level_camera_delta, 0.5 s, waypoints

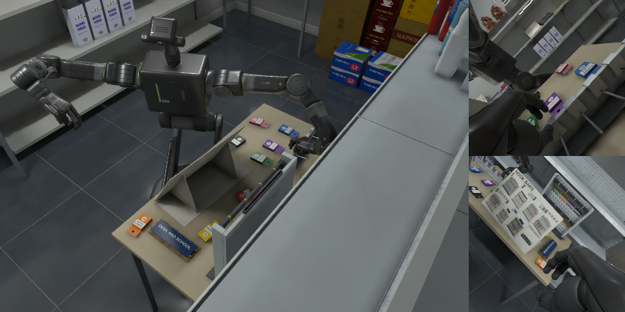R -629 933 1090, 7 100 -3, 91 -8 -40, 30, tips 15 37 124, 21 83 125, 0 83 126, -9 33 67, -19 34 61. L 301 1215 1209, -31 93 20, 63 35 -69, 24, tips 18 -53 119, 21 -95 125, 4 -89 125, -10 -33 67, -20 -34 60. Base. Camera 1279, 0 71 70, 100 0 0

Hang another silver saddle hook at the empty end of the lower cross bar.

R500500500t500501500i501500500m500500500r500500501l501500500 L500517500500500500496t502496497i500500500m499500500r500500500l501499500
